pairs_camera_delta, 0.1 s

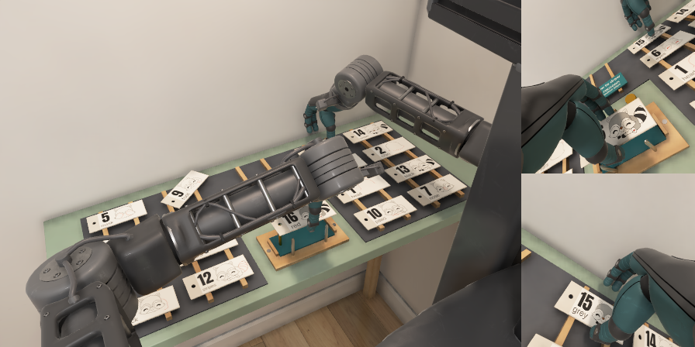R 145 -92 1040, 5 76 65, -41 -57 71, 61, tips 15 8 124, 24 85 125, 6 85 125, -10 40 66. L 78 75 809, 5 76 65, 42 58 -70, 48, tips 16 -15 125, 24 -78 126, 7 -78 126, -10 -40 63. Base. Camera 1469, -6 -77 -63

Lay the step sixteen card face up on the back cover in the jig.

R: grip=-1 thumb thumb_x=+0 thumb_y=-1 thumb_z=+0 index index_x=+0 index_y=+0 index_z=+0 middle middle_x=+0 middle_y=-1 middle_z=+0 ring ring_x=+0 ring_y=+0 ring_z=+0 | L: position x=+0 y=+3 z=+2 grip=-4 thumb thumb_x=+0 thumb_y=-2 thumb_z=+0 index index_x=+0 index_y=+1 index_z=+0 middle middle_x=+0 middle_y=+1 middle_z=+0 ring ring_x=+0 ring_y=+0 ring_z=+0
